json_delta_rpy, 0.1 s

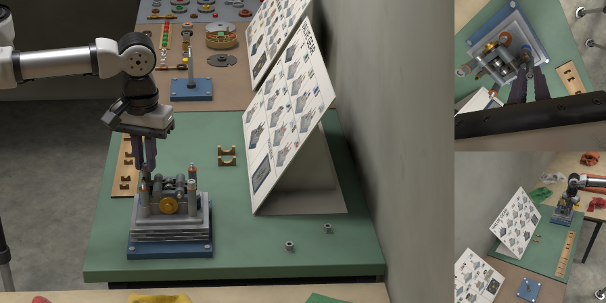R 606 -313 140, 0 0 -100, -94 34 -1, 13. Base. Camera 749 -1532 890, 1 86 -51, 100 -2 -1

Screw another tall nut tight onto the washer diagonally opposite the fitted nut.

{"arm": {"rotation": {"roll": -0.1, "pitch": 0.0, "yaw": -6.5}, "grip": 0.00}}
